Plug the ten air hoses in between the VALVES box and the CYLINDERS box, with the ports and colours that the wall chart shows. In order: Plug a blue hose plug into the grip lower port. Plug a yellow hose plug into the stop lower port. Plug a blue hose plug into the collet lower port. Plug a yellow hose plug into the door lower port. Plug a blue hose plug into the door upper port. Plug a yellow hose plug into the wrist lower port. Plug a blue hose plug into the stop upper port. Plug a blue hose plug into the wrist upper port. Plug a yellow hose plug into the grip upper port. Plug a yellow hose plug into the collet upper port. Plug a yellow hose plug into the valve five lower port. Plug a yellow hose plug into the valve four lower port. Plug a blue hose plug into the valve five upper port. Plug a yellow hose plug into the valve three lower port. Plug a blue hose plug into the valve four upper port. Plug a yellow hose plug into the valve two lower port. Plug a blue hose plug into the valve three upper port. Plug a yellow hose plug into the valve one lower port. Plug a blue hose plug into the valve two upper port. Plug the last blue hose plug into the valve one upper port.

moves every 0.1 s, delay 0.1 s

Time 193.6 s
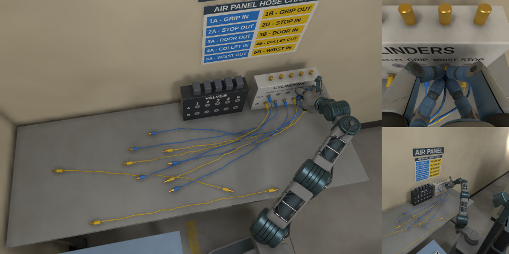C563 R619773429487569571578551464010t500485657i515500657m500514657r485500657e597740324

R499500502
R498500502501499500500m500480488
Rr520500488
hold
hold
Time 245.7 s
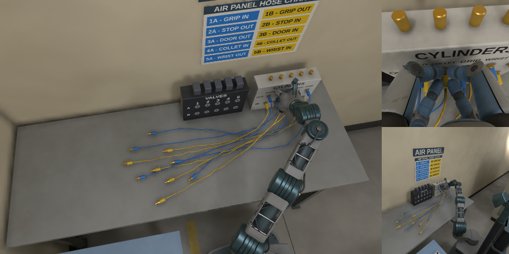C563 R596773426493568573575552458014t500484658i516500657m500517658r483500658e576746318

R498501506502500500500m500472483r527500484
R498501506
R498501506
R498501507
R498501506r528500484
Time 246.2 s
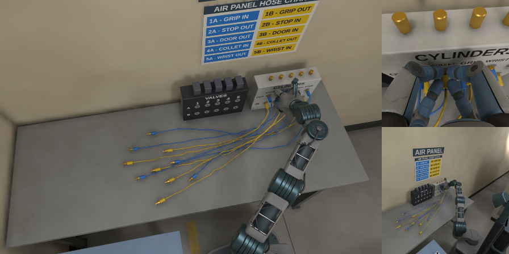C563 R596773427493568573575552459013t500485657i516500657m500517658r483500658e575747318

R498501506m500472483
hold
R498501506502500500500r528500483
Rt500498501
R498501506r529500483
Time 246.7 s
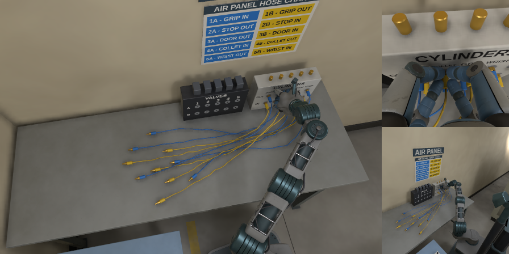C563 R595773428493567574575552459012t500486657i516500657m500517658r483500658e575747318

Rt500497502m500471483
hold
Rt500496502i500500501
R498502506502500501500t500492501i504500501m500475483r526500483
R498502504506500501500t500490501i505500501r525500483
R499501501512500501500t500488502i508500501m500478484r523500484
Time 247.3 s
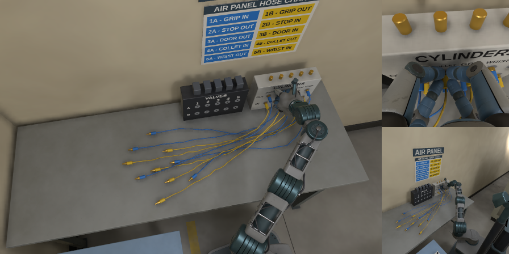C563 R595773428493565576574554461013t500484656i516500657m500516657r483500657e575747317

R499501500516500501500t500481502i515500501m500485486r516500486e493513478
R499501499516500501500t500480502i516500500m500487487r514500487
R499500500510500501500t500481502i515500500m500490488r512500488
Rt500483503i512500501m500493492r510500491
R498499501501500500500t500488503i505500500m500499499r505500497
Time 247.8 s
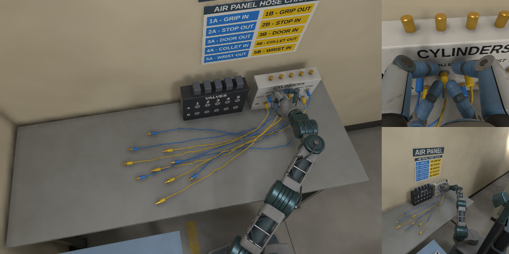C563 R596773427492549587573562472019t500472655i532500657m500510647r487500650e572751308

R499500502t500498502i494500499m500509507r495500504
R498500503t500504500i486500497m500508507r495500505
Rt500506500i484500496m500503504r498500503
Rt500504499
Rt500503500m500499500
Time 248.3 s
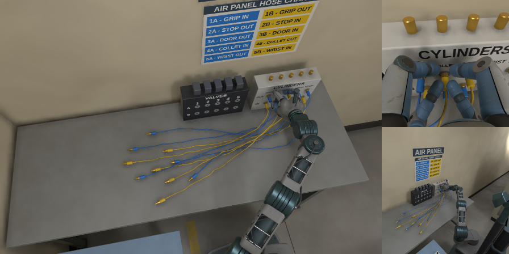C563 R595773427492548587573562472020t500476655i519500654m500516653r484500653e572751308

Rt500496503i508500504m500513505r487500505
Rt500496503m500515505r485500505
Rm500517506r484500505
Rt500495502m500509502r495500501
Rt500495502m500501500r501500500
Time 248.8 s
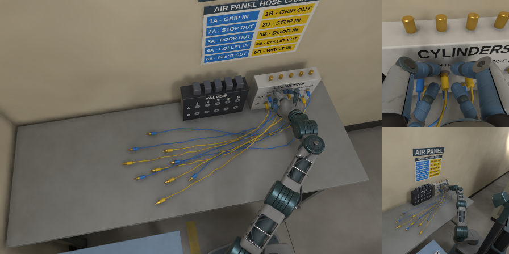C563 R596773427492548587573562472036t500476656i527500657m500531658r470500658e572751308

Rt500494502m500497499
R499500501t500494503m500496499
R500496498t500493503
R500490493499500500500m500499500
R502479484495500499500t500494502
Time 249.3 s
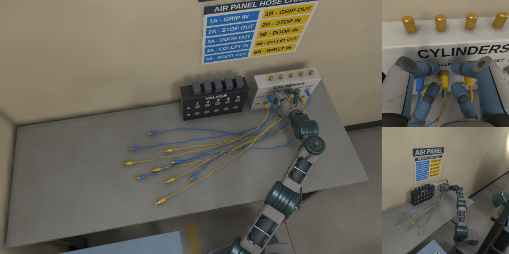C563 R596771425492549587573562472038t500470659i527500658m500527657r473500658e572750307

R502473477492499499500t500499500
R489477471493493499500t500503499
R473486468496486499500
R460495465497481500500t500503499e500491486
R452501463497478500500e498494486
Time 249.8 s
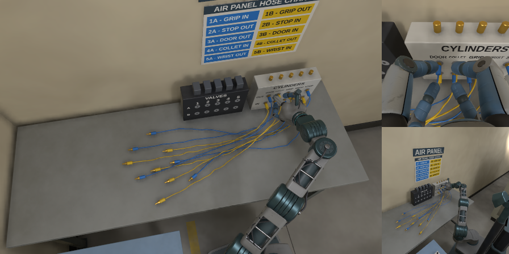C563 R586762410479556580579558479037t500472658i527500658m500528658r473500658e572741301

R448504464498477500500e496492488
R446505464498476500500t500502500i499500500m500499500r501500500e492486490
R446507465497475499500t500506498i492500497m500492497r508500497e491484495
R447507467498475499500t500501500i499500500m500499500r501500500e491482499
R451507469498476499500t500501500m500499500e491483501
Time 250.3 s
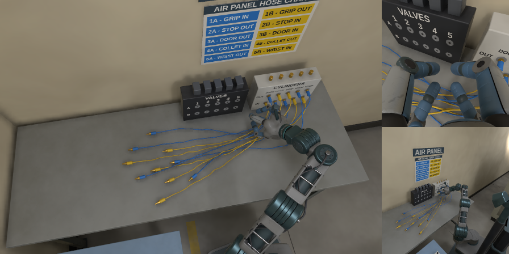C563 R557765391450559563582556512029t500476657i523500656m500524656r477500656e567734295

R454507472498477499500t500499501r498500501e490477503
R455507473498477499500
R454509473498477499500e497479502
R453509471498476499500e502485501
R451510468499475499500e504493502
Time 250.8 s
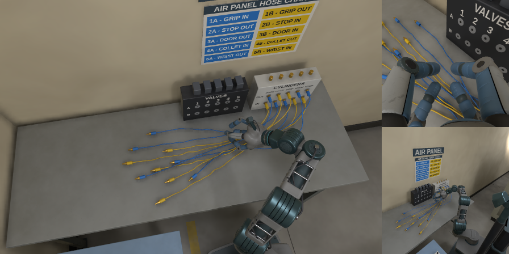C563 R532769377431563537572555542031t500475658i526500657m500525657r475500657e563724295

R447510467499474499500e502498506
R445512468499473498500e501500510
R446513469499474498500e501501512
R446513469500475498500e500502514
R445513468500476499500e498502517
